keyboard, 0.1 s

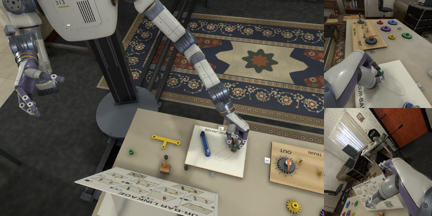R -390 518 437, 86 21 -47, -50 7 -87, 96, tips 15 -12 123, 21 106 124, 4 106 125, -13 107 122, -28 104 102. L 202 908 430, -20 76 -62, -95 0 30, 6, tips 16 -31 124, 16 -60 125, 7 -45 63, -10 -43 56, -21 -42 51. Base. Camera 949, -8 82 57, 99 10 0

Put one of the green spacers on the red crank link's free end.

L> f1 x6
